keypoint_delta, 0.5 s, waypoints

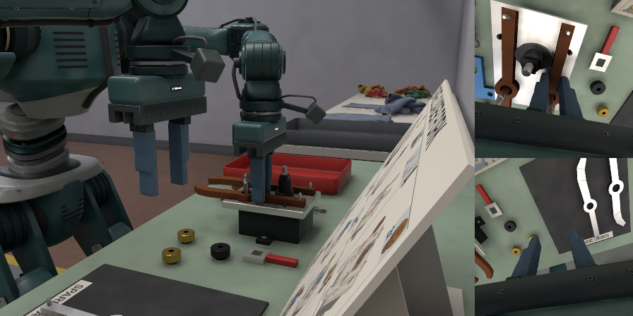R -88 142 481, -1 100 0, -54 0 -84, 41. L 36 222 669, -1 100 -1, -42 -1 -91, 16. Base. Camera 294, 0 24 97, 100 2 0

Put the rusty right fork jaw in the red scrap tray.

R499500500502500500502500500 L499487499509500516495499488 B500500500
